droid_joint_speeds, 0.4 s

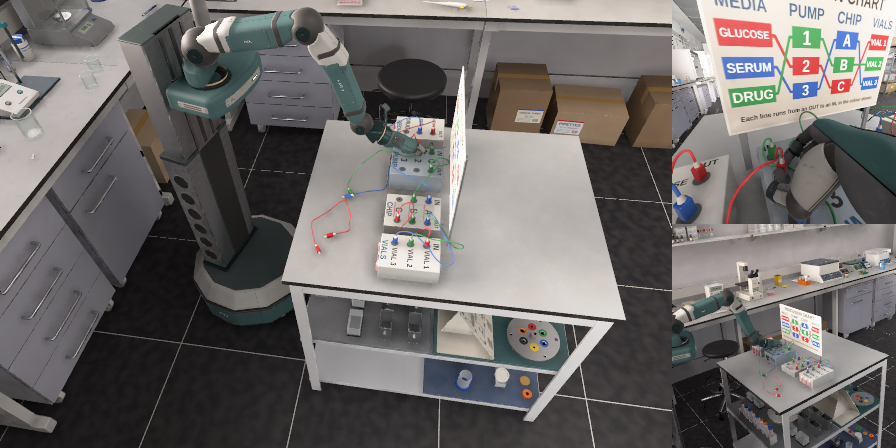R joints -15 71 90 -40 54, 711 210 85, 37 60 -71, 90 -43 10, 2, tips 20 33 107, 19 56 108, 6 45 62. Torso joints 822. Base. Camera 1007 -1030 1173, -30 58 -76, 91 41 -5

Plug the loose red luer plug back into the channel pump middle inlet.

[-0.01, 0.02, 0.00, -0.01, 0.01, 1.00, 0.000, 0.000, 0.000, 0.000, 0.000, 0.000, 0.000, 0.000, 0.000, 0.000, 0.000, 0.000, -0.002]
